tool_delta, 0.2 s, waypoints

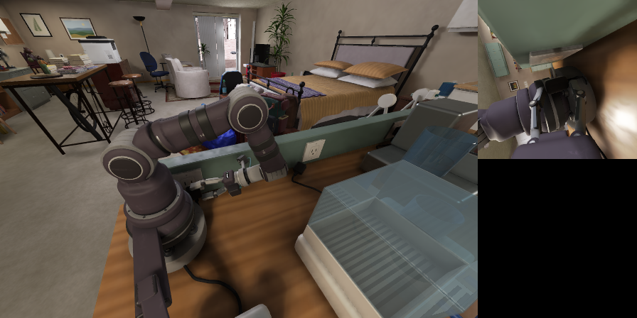R -98 321 286, -92 40 -2, 39 90 17, 43. Camera 401, 0 60 80, 100 0 0

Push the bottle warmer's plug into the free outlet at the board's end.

R497504512507504504491
